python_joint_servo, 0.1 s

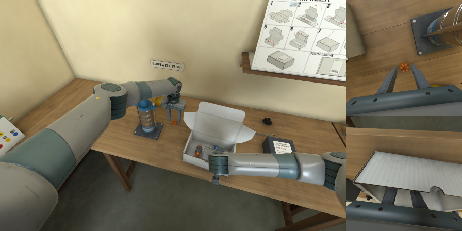R joints 58 31 -101 113 11 -89 108, 602 -152 23, 66 -16 -73, 23 97 0, 39. L joints 76 8 -102 43 88 -66 24, 785 100 37, 8 -2 -100, 24 97 0, 51. Torso joints 780. Base. Camera 137 11 728, 70 10 -71, 15 -99 0
right.servo_j([1.018, 0.542, -1.766, 1.968, 0.197, -1.551, 1.876])
right.gripper.move(0.039)
left.servo_j([1.333, 0.141, -1.774, 0.755, 1.541, -1.160, 0.413])
left.gripper.move(0.051)
torso.move(0.780)
base.move(0.000, 0.000, 0.000)

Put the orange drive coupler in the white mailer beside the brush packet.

right.servo_j([1.018, 0.541, -1.766, 1.966, 0.197, -1.550, 1.876])
right.gripper.move(0.037)
left.servo_j([1.298, 0.113, -1.767, 0.686, 1.532, -1.136, 0.377])
